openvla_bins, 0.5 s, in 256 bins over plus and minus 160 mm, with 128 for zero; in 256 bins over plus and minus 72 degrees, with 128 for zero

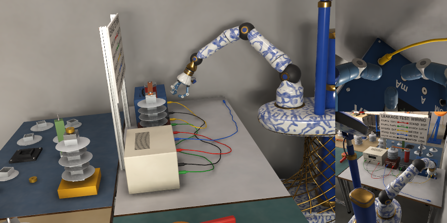R 48 -100 2288, -48 83 29, 17 41 -90, 28, tips 0 -22 133, 19 11 132, -19 11 133. Base. Camera 787, -9 -94 -34

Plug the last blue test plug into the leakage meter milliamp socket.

135 123 128 128 133 128 59 128 126 128 130 129 128 127 129 128 128 128 128
